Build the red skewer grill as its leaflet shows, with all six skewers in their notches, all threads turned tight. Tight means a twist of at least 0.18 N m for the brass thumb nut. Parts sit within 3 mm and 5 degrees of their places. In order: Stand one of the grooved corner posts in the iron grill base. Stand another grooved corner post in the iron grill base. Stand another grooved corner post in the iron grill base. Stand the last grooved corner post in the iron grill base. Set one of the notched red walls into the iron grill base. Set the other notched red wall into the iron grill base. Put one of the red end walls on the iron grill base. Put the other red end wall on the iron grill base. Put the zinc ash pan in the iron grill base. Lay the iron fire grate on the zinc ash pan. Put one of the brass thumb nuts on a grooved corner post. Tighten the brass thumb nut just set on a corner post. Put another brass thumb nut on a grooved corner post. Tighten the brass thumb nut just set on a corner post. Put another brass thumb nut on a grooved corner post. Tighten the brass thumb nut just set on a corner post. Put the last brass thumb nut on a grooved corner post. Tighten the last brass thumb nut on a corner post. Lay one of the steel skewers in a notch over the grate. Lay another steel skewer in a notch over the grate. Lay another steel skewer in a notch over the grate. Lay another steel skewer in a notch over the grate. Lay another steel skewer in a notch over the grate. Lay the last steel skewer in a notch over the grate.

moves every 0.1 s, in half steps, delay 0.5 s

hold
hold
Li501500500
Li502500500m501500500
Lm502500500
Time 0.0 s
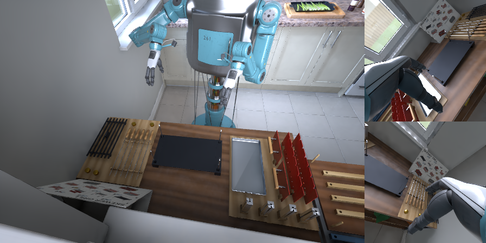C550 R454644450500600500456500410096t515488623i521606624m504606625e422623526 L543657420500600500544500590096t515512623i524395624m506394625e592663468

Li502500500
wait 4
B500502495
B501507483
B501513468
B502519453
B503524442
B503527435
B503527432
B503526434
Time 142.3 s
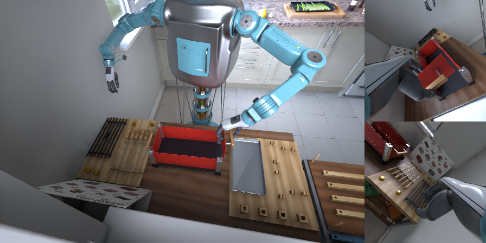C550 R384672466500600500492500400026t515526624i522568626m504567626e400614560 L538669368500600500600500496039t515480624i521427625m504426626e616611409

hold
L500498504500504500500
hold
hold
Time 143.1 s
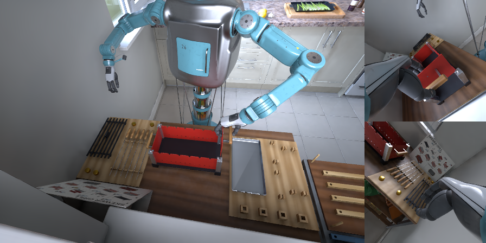C550 R384672466500600500492500400026t515526624i522568626m504567626e400614560 L537669371500600500599500484039t515480624i521427625m504426626e615611408

L498504500502498500500
L498506498504498500500
L500508498
L500508500502500500500
L500508500
L498508500502500500500
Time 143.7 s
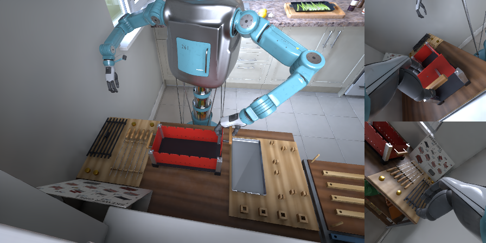C550 R384672466500600500492500400026t515526624i522568626m504567626e401614560 L537669371500600500599500483039t515480624i521427625m504426626e615612408

L498508500
L500508500
L500506498
L500506498498500502500
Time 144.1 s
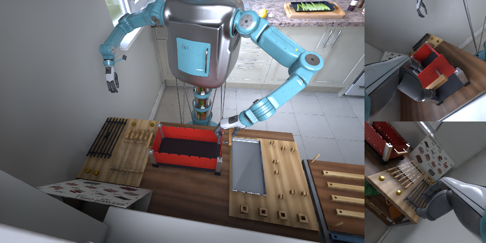C550 R384672466500600500492500400026t515526624i522568626m504567626e400614560 L537671371500600502599500484039t515480624i521427625m504426626e614613408

L500506500496500502500
L500504502496498502500
L500504504496498502500
L500502504
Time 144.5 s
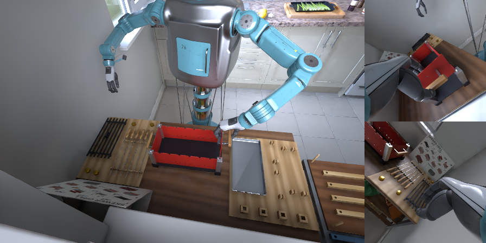C550 R384672466500600500492500400026t515526624i522568626m504567626e401614560 L537674371500600503599500484039t515480624i521427625m504426626e613614408

Lt504466489m500513495
L500498500
hold
hold
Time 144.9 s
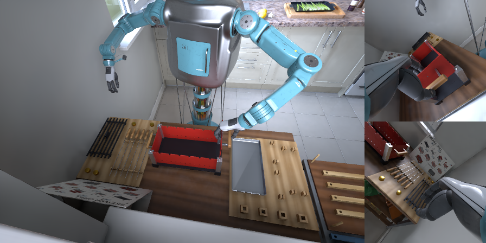C550 R384672466500600500492500400026t515526624i522568626m504567626e401614560 L537675371500600501599500484039t515480624i521427625m504426626e614614408

hold
hold
hold
L500506502
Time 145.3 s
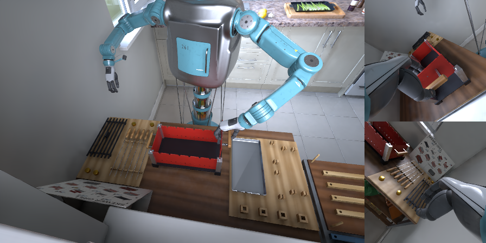C550 R384672466500600500492500400026t515526624i522568626m504567626e401614560 L537676371499600500599501484039t514480624i521427625m504426625e614614409

L500516502498500502500
L500528502
L500536502498500500500
L500548502
L500554500
L500558500
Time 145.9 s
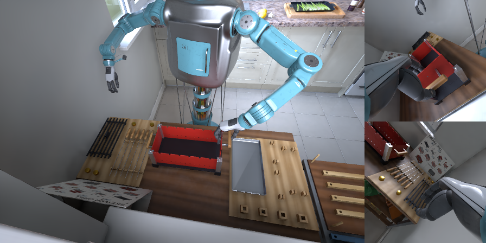C550 R384672466500600500492500400026t515526624i522568626m504567626e401614560 L537676371499600500599501484039t514480624i521427625m504426625e614614409

L500556500
L500548500
L500536500t505466489
L500524500
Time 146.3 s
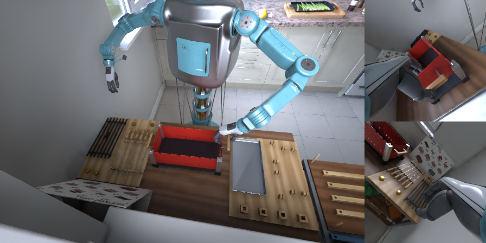C550 R384672466500600500492500400026t515526624i522568626m504567626e401614560 L537686372499600499599500484039t515480624i521427625m504426625e613618409

L500518500
L500510500
hold
hold
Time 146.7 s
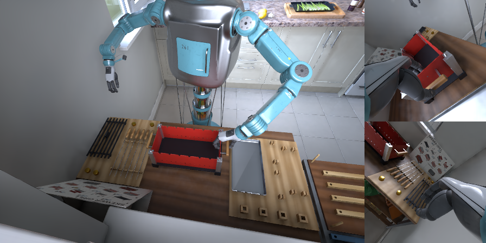C550 R384672466500600500492500400026t515526624i522568626m504567626e401614560 L537697372499600499599500484039t515480624i521427625m504426625e610624410

Lt503474493i499517496m501509497
L500500500t501491498i500506499m500503499
Lt500501500i500499500m500499500
L500498500t500501500
L500488500t500501500i500498500m500498500
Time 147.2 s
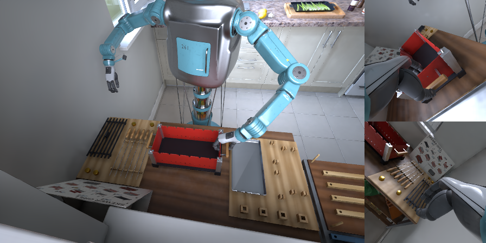C550 R384672466500600500492500400026t515526624i522568626m504567626e401614560 L537701372499600498599500484039t515481624i522427625m504426625e608626410

L500474500t500501500i500498500m500498500
L500456500t500505500i500494500m500495500
L500440500t500508500i500492500m500492500
L500432500t500506500m500494500e519460492
L500434500t500503500
L500450500
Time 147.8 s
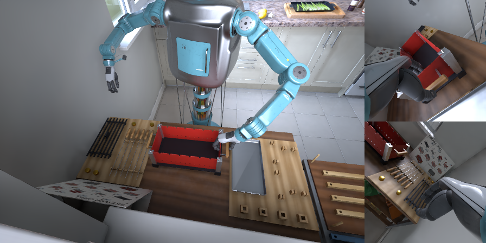C550 R384672466500600500492500400026t515526624i522568626m504567626e400614560 L537700372499600499599501484044t515484624i522425625m504425625e609626410

L500466500i499500500
L500482500t500499500
hold
hold
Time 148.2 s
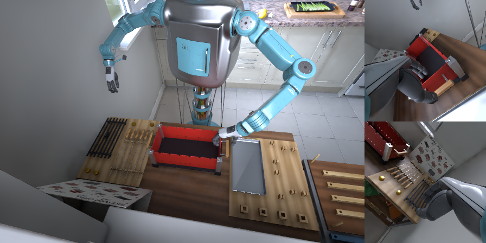C550 R384672466500600500492500400026t515526624i522568626m504567626e401615560 L537688371499600498599500484057t515490624i522417626m504417625e612619410

hold
Lt500502500i500497500
Lt500512500i500485497m500492499
Lt500529495i500474493m500479496
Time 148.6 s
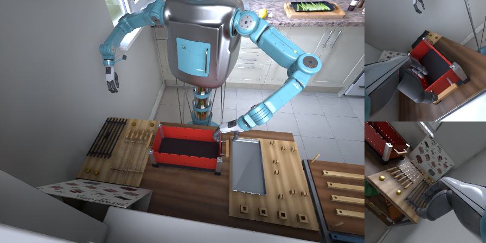C550 R384672466500600500492500400026t515526624i522568626m504567626e400615560 L537680372499600498599500484059t515491624i521416625m504417625e614615409

Lt500539486i500465487m500462488
Lt499533484i500469485m500463485
Lt500520486i500479488m500477489
Lm500488492
Lt501503496
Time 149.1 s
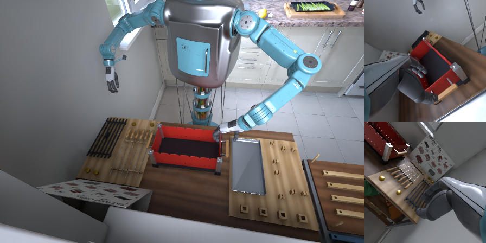C550 R384672466500600500492500400026t515526624i522568626m504567626e400615560 L537680372499600498599501484071t515496625i521408624m504412625e614615409

hold
L506500497t500493506i500506505m500506506
L519502492498500500500t500488510i500512510m500512510
L540504486494500499500i500513510m500512510
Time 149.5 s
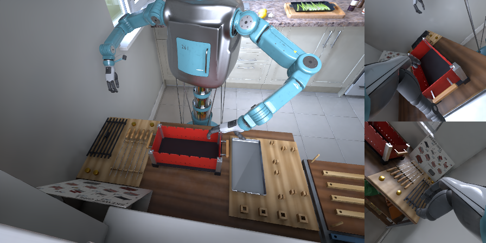C550 R384672466500600500492500400026t515526624i522568626m504567626e400615560 L537680372499600498599501484096t515534609i521372609m504374611e614615409

L563506478492500501500t500492506i500513509m500513509
L582506470490500501500t500495503i500507505m500511507
L594508464490500501500t500496502i500506503m500506503
L592524466488502503500t500496502i500505503m500504502
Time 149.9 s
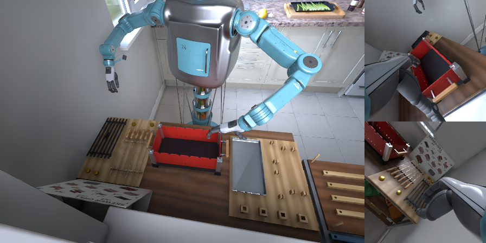C550 R384672466500600500492500400026t515526624i522568626m504567626e400615560 L537680371499600498599501484096t515535607i521371608m504371609e614615409

L580550470486502503500t500495503
L556576480486500501500t500498501i500503501m500502501
L531596489486500501500t500491502i500510503m500506501
L512602497488500501500t500498501i501500500m501500500
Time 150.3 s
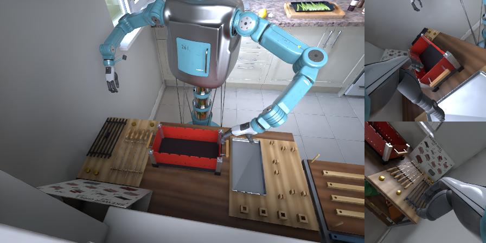C550 R384672466500600500492500400026t515526624i522568626m504567626e401615560 L552681366499600492599500484096t515522618i521387620m504388623e619611412

L504594500488500501500t500492502i500503501m500502500
L502576502490500501500t500502500i500495498m500497499
L500554502494500499500m500498500e482530502
L500532500496500500500
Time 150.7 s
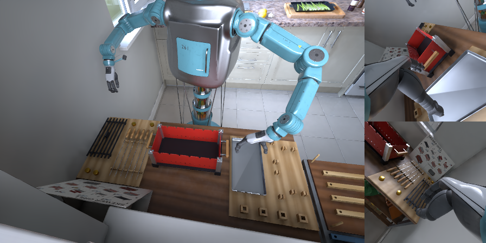C550 R384672466500600500492500400026t515526624i522568626m504567626e401615560 L566693360496598483599501484096t515517620i521392623m504391624e622611415

hold
hold
hold
hold
